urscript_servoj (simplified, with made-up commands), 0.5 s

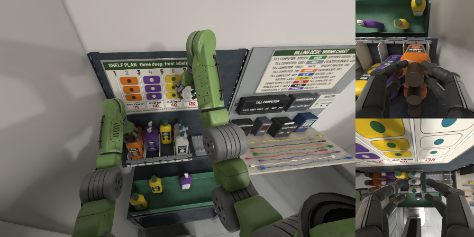R joints -8 42 79 18 116 153 -145, 647 -115 1386, 40 6 -91, 0 -100 -6, 45, tips 18 -30 147, 18 30 146, -18 30 147, -18 -30 147. L joints 4 14 72 30 128 141 32, 610 221 1125, 10 -3 -99, 2 100 -3, 26, tips 19 21 146, 18 -21 146, -18 -21 146, -18 21 146. Torso joints 832. Base. Camera 120 -9 1687, 75 -8 -65, -11 -99 0
right: servoj([-0.1446, 0.7400, 1.3760, 0.3060, 2.0202, 2.6694, -2.5377])
right: rq_move(165)
right: set_thumb([0.018, -0.030, 0.147])
right: set_index([0.018, 0.030, 0.146])
right: set_middle([-0.018, 0.030, 0.147])
right: set_ring([-0.018, -0.030, 0.147])
left: servoj([0.0639, 0.2373, 1.2598, 0.5174, 2.2277, 2.4628, 0.5520])
left: rq_move(203)
left: set_thumb([0.019, 0.021, 0.146])
left: set_index([0.018, -0.021, 0.146])
left: set_middle([-0.018, -0.021, 0.146])
left: set_ring([-0.018, 0.021, 0.146])
set_torso([0.832])
set_base([0.000, 0.000, 0.0000])

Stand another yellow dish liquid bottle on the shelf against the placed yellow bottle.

right: servoj([-0.1272, 0.7036, 1.4119, 0.2807, 2.0530, 2.6324, -2.5241])
right: rq_move(188)
right: set_thumb([0.018, -0.023, 0.145])
right: set_index([0.018, 0.021, 0.144])
right: set_middle([-0.018, 0.020, 0.144])
right: set_ring([-0.018, -0.019, 0.144])
left: servoj([0.0646, 0.2577, 1.2741, 0.5141, 2.1799, 2.5257, 0.5044])
left: rq_move(179)
left: set_thumb([0.019, 0.027, 0.146])
left: set_index([0.018, -0.027, 0.146])
left: set_middle([-0.018, -0.027, 0.146])
left: set_ring([-0.018, 0.027, 0.146])
set_base([0.000, 0.000, 0.0003])
